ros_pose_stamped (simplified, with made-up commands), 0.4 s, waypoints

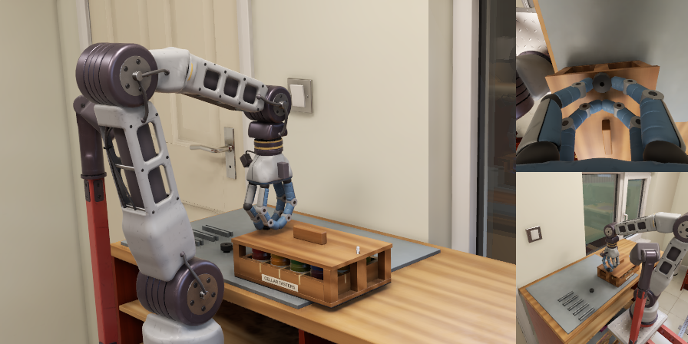R 574 48 110, 0 0 -100, 100 7 0, 22, tips 18 -18 147, 18 20 146, -18 5 142, -18 -6 142. Base. Camera -418 -1314 601, 56 80 -22, 81 -58 -5
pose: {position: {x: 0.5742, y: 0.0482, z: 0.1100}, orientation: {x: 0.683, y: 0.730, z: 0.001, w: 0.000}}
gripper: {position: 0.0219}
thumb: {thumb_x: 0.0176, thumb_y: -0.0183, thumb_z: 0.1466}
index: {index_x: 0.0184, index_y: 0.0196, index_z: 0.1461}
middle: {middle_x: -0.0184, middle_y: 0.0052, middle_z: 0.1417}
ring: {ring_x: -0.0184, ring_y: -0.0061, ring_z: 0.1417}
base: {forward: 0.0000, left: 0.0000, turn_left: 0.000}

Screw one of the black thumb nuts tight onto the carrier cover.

pose: {position: {x: 0.5594, y: 0.0551, z: 0.1101}, orientation: {x: 0.934, y: 0.357, z: 0.000, w: 0.001}}
gripper: {position: 0.0072}
thumb: {thumb_x: 0.0180, thumb_y: -0.0015, thumb_z: 0.1397}
index: {index_x: 0.0184, index_y: -0.0035, index_z: 0.1364}
middle: {middle_x: -0.0184, middle_y: -0.0046, middle_z: 0.1367}
ring: {ring_x: -0.0184, ring_y: 0.0036, ring_z: 0.1369}
base: {forward: 0.0002, left: 0.0000, turn_left: 0.000}
